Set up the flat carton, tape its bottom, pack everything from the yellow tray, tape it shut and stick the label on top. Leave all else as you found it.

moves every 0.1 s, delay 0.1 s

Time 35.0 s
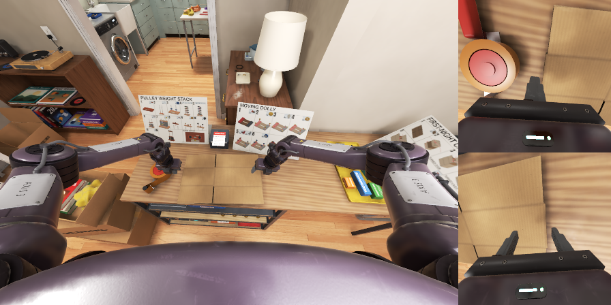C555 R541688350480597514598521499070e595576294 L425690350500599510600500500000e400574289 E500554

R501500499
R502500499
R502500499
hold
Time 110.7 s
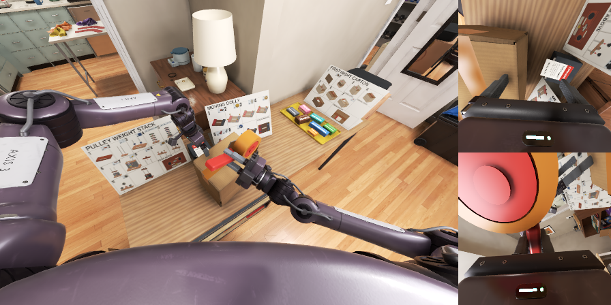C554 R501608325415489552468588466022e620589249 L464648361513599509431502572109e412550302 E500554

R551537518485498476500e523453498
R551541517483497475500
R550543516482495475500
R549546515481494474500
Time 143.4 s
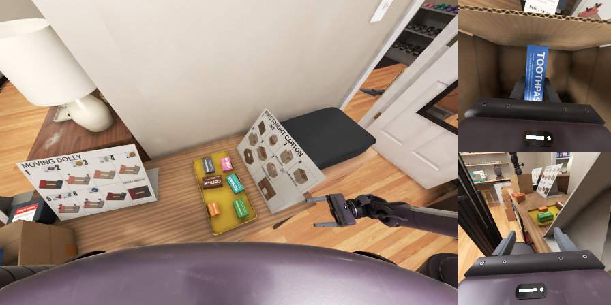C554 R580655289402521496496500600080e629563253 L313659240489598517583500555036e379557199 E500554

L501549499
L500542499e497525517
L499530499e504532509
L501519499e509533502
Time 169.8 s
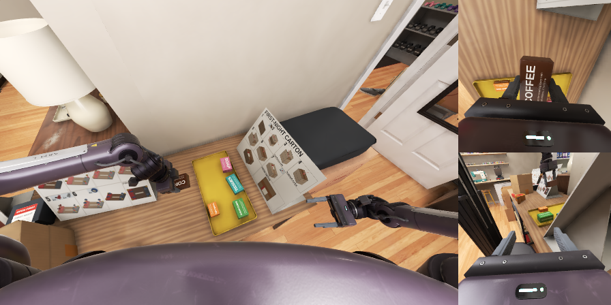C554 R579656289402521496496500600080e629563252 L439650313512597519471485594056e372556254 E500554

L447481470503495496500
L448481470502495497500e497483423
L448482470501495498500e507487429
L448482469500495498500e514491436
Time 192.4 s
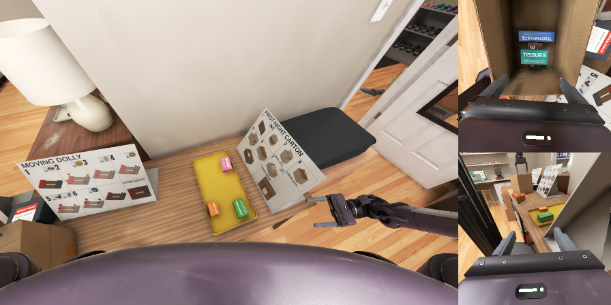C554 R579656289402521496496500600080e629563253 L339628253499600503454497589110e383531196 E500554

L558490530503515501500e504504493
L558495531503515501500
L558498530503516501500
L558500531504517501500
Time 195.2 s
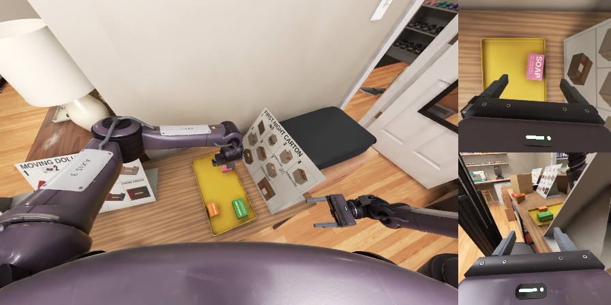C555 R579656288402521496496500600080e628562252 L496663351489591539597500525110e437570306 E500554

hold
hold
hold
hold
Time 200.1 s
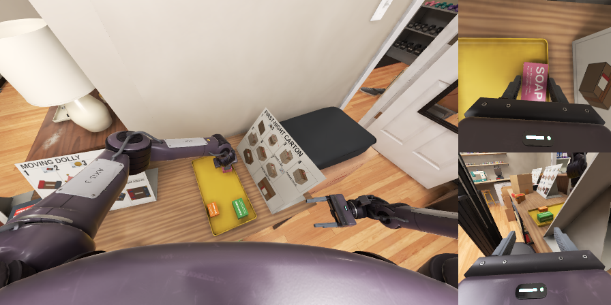C555 R579656289402521496496500600080e628562252 L494681360497591541596491525056e436578303 E500554

hold
L499499499500500500497
hold
L499499499500500500497
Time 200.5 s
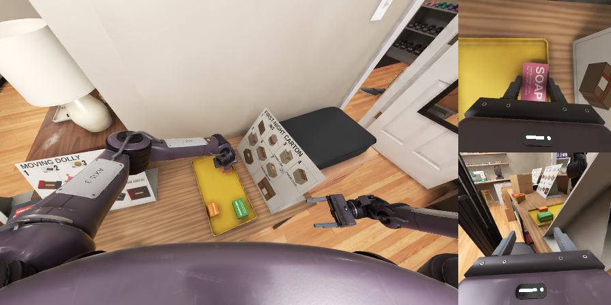C555 R579656289402521496496500600080e628562252 L494681360497591541596492525052e437578303 E500554

hold
L499499499501500500497
hold
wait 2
L499497499
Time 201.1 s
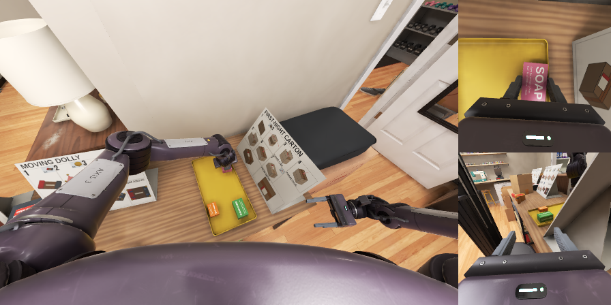C555 R579656289402521496496500600080e628562252 L494681360497591542596492525052e437578303 E500554

L499483495
L497466491500499500500
L486457486502496500500e479479504
L472457480504493502500
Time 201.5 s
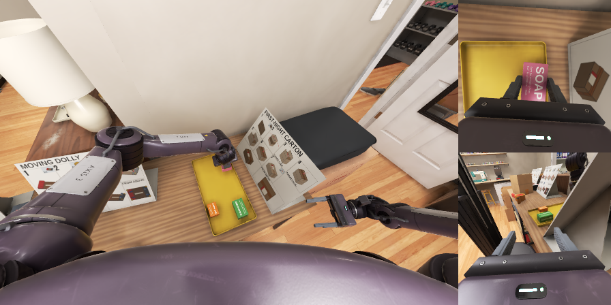C555 R579656288402521496496500600080e628562252 L492669356496590543596491527052e430572304 E500554

L458463476505492503500
L448470475506490504500
L443475474507488503500
L443477474508487502500
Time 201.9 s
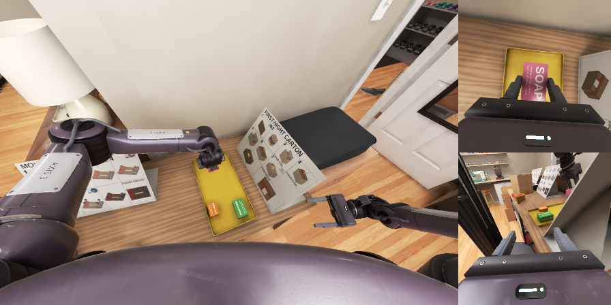C555 R579656289402521496496500600080e628562252 L471655346485586550591492540052e413566300 E500554

L442479473509486501500e466487484
L442481473510484498500e471474485
L442482473510483496500e468474481
L442483472510482495500e464484473
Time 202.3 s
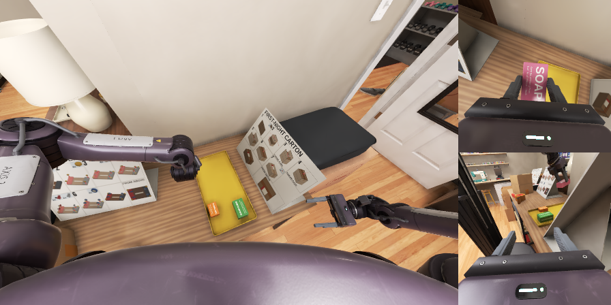C555 R579656289402521496496500600080e628563252 L447646334475578557579483558052e397557292 E500554

L441483471510481495500e463491466
L440483470510480496500e464495462
L441484470509481497500e467495457
L441485470508482499500e470495453
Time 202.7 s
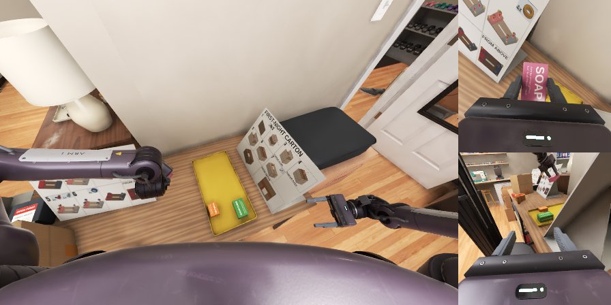C554 R579655289402521496496500600080e629562252 L422639321464572559558468575052e381554275 E500554

L441485470506484503500e474499450
L443485470504486505500e477498445
L453488473502489505500e483497446
L463491478500492505500e488500446
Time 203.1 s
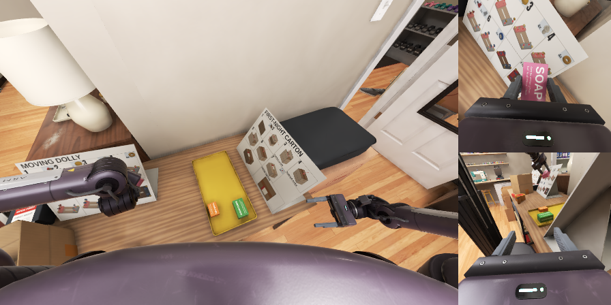C554 R579656289402521496496500600080e629563253 L399633309448566555543465583052e371553250 E500554

L468493481498494504500e493500436
L469494482498494504500e498493428
L470492482499494502500e505482438
L470490481500494501500e508475454
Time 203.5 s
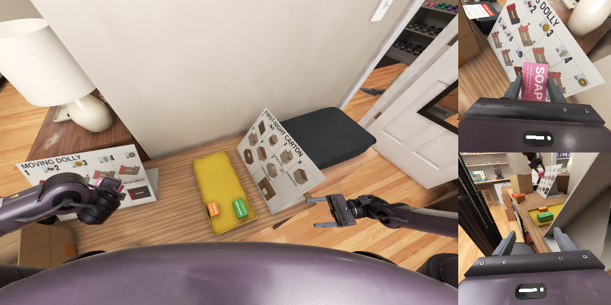C554 R579656289402521496496500600080e629563253 L385630301440564547536470588052e370550222 E500554

L471490483500494501500e508476469
L467490480500492499500e511477470
L457489473502488496500e519474460
L450488465502486494500e524478453
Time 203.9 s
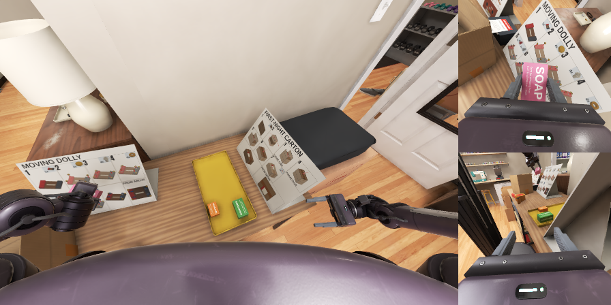C554 R579656289402521496496500600080e629563253 L369626291435565539524469592052e376538205 E500554

L447487462502485492500
L448487461501484492500
L449488462499484492500e517495477
L449489462498484491500e512498485
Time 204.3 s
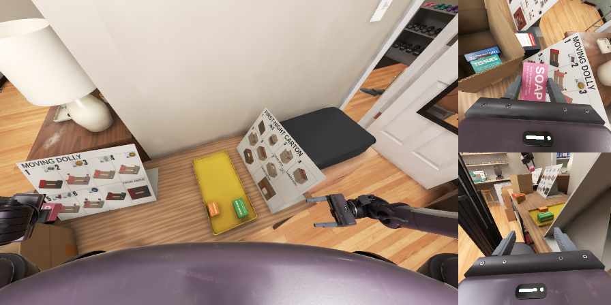C554 R579656289402521496496500600080e629563253 L346620275436573524498467594052e386533191 E500554

L450489460497484490500e508498491
L452489458496485490500e504498496
L452490456494486490500e499497502
L453491455493487490500
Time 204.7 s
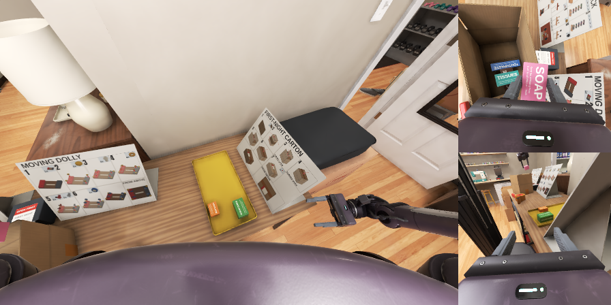C554 R579656289402521496496500600080e629563253 L325616257445583505471475592052e388532188 E500554

L455492456493487490500
L457496454492488490500
L459502452492489491500
L466511457493490493500
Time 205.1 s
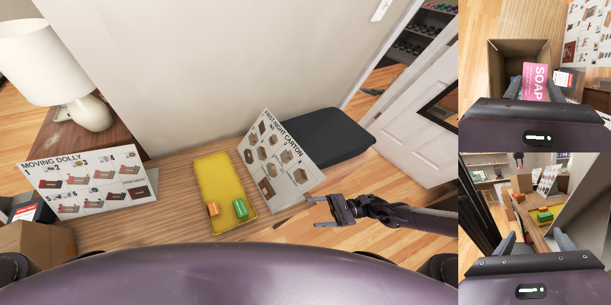C554 R579656289402521496496500600080e629563253 L306615236460590486452492587052e383530196 E500554

L479521471494493495500
L490521484496496497500e489511515
L497511493e494509506
hold
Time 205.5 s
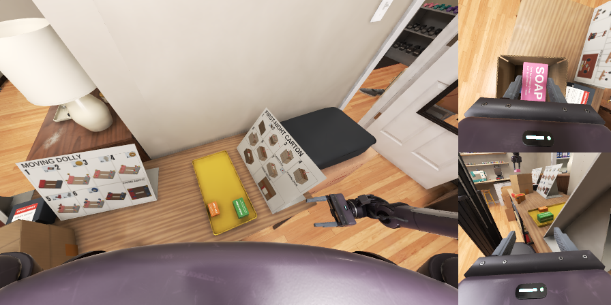C554 R580655289402521496496500600080e630563253 L300623228467592478445500584052e379533203 E500554

L502498499500500501500
hold
L501505500
L501518500
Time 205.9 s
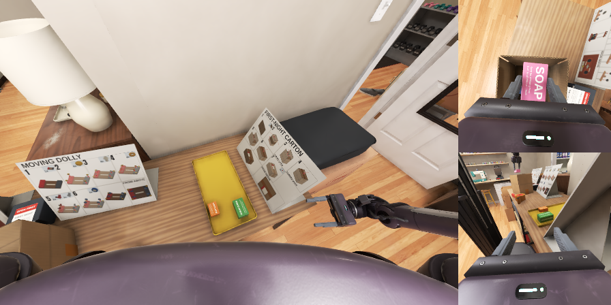C554 R579656289402521496496500600080e629563253 L300623228466591478445499584052e379534203 E500554

L501532500
L500544499
L499552498499500501500
L498554497
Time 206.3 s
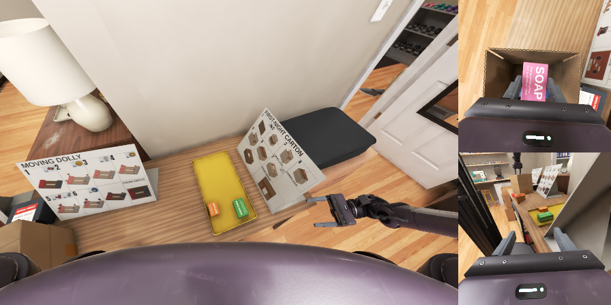C554 R579655289402521496496500600080e629563253 L299642228466591477445500583052e375539208 E500554

L498554498
L499554498
L498551498
L498545498
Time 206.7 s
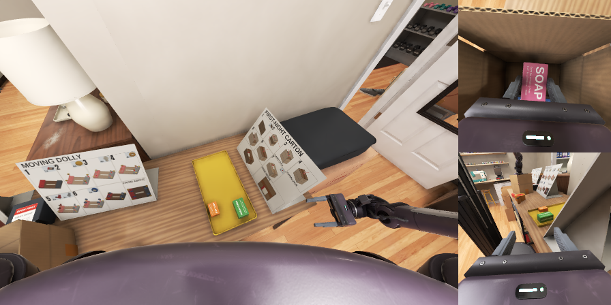C554 R580655289402521496496500600080e629563253 L298667227466591477445500584052e371549223 E500554

L499535498
L500524498501500500497
L501515498
L501506498500500500500
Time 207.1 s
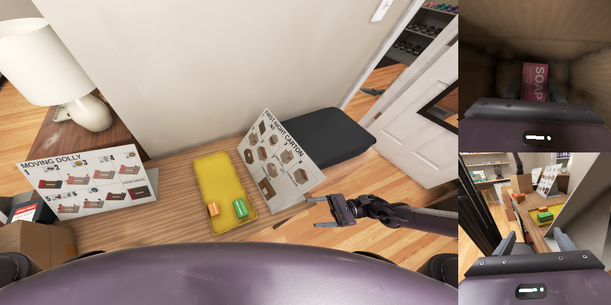C554 R580655289402521496496500600080e629563253 L298679227466591478445500583052e370557236 E500554

hold
hold
hold
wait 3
L501498499
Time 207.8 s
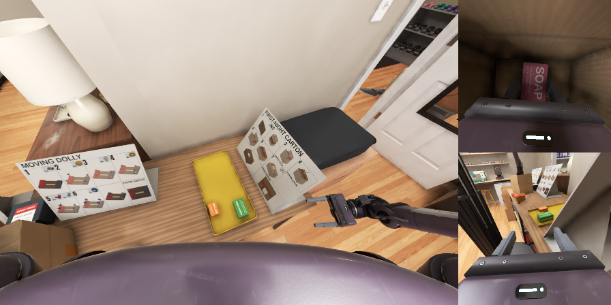C554 R580655289402521496496500600080e629563253 L298679227466591478445500584052e370557237 E500554

L502498499
hold
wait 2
L500499499500500500516
hold
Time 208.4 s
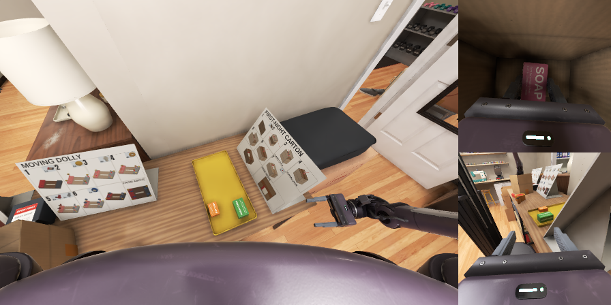C554 R580655289402521496496500600080e629563253 L298679227466591477445500584052e370557237 E500554

hold
hold
hold
L501499500
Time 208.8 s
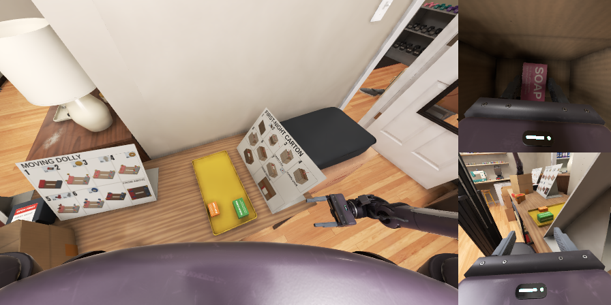C554 R580655289402521496496500600080e629563253 L298679227466591477445500583068e370557237 E500554

hold
hold
L501492499
L501477499e498483474
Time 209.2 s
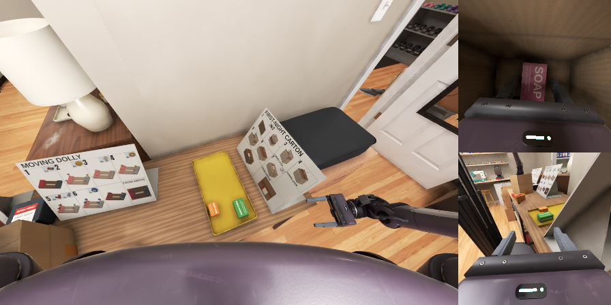C554 R580655289402521496496500600080e629563253 L298678227466591477445500584068e370556235 E500554

Re500500502 L501460498e501473463
L501445498e505467460
L500436499
L501434500
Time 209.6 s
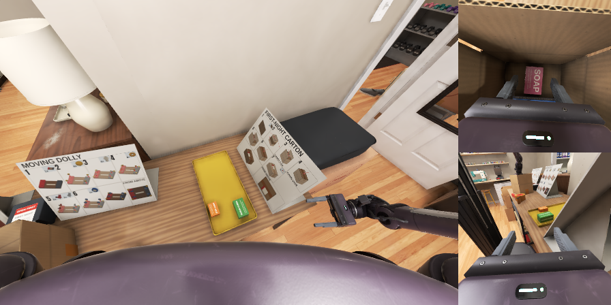C554 R580656289402521496496500600080e629563253 L298656227466591478445500584068e372542218 E500554

L503436502501499501500
L508438508504498503500
L518446517508496506500
L531461528511494508500
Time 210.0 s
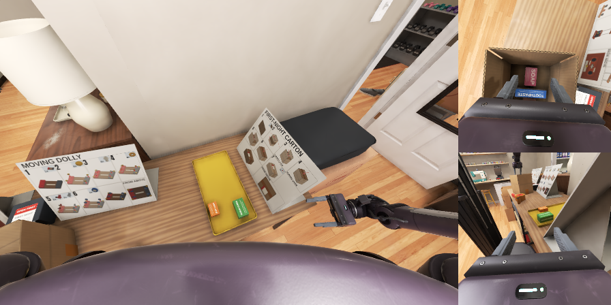C554 R580656289402521496496500600080e629563253 L302629231461590482443492582068e380529204 E500554

L541475538512493509500e518492472
L547486542512493509500e513499479
L550494542512494508500e508502486
L551500540512494507500e502504495
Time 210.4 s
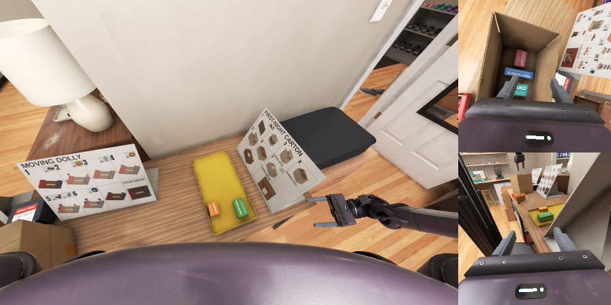C554 R579656289402521496496500600080e629563253 L321621249450586494438469572068e385527194 E500554

L551503539511494505500e495507504
L552505538510494504500e489510512
L553507536510494503500e484513520
L554509534511494501500
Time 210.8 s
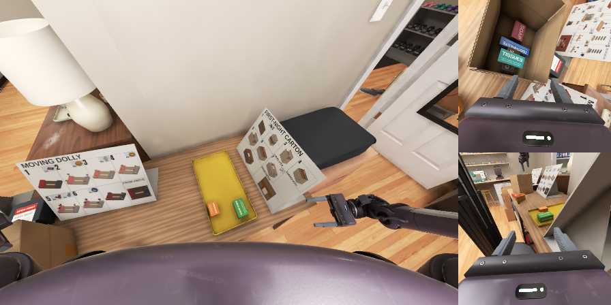C554 R579656289402521496496500600080e629563253 L344623266444583502435454560068e381531199 E500554

L555510534512493498500
L556512532514491494500e482520531
L557513530514491491500e484524532
L558514529512491487500e486523536
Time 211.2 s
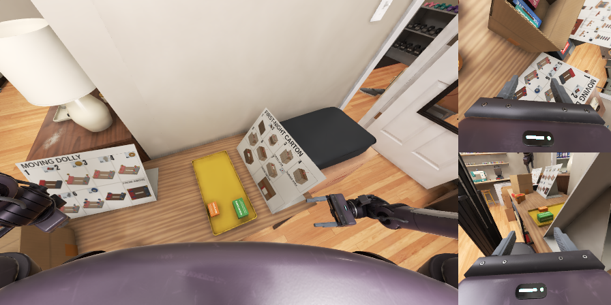C554 R579656289402521496496500600080e629563253 L369628281449585513425449542068e374539212 E500554

L559514528510490484500
L561515526507489482500
L562515525504490481500
L562515523502490480500
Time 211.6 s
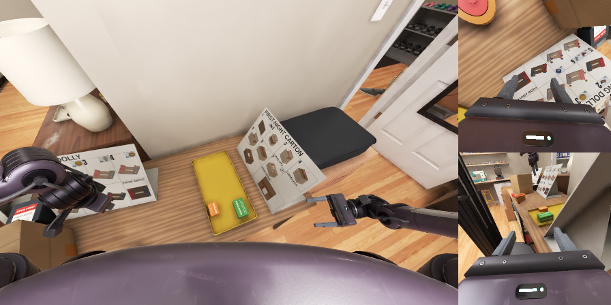C554 R579655289402521496496500600080e629563253 L396635293470594516409466524068e369548231 E500554

L563515520500489480500
L564515518497488480500
L564514517495488480500
L564514516493487481500e512516545
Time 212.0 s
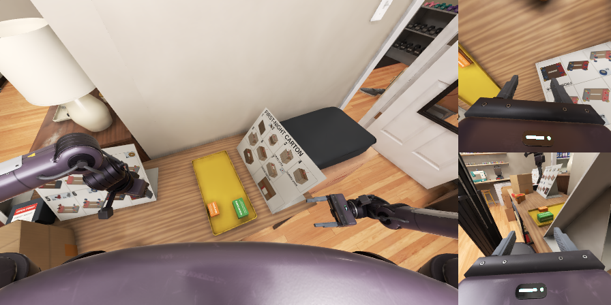C554 R579655289402521496496500600080e629562253 L424641302496599510400496507068e371557250 E500554

L564514514492487483500e516517545
L564513512491487485500
L564513509489487486500
L564512508488487488500
